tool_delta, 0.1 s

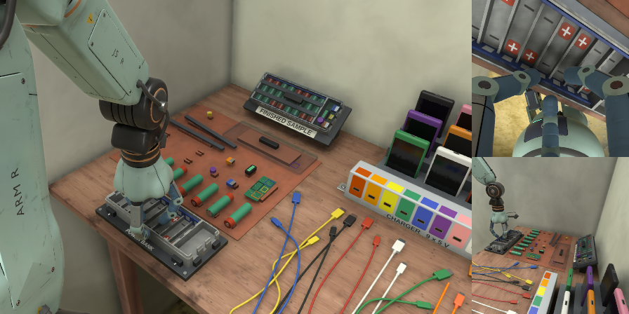R -133 568 528, -1 100 2, 77 2 -63, 30, tips 0 -21 146, 21 12 146, -21 12 146. Camera 608, 2 62 78, 100 -4 0

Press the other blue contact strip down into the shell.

R500503500497500500508t500488505i500500500m500500500
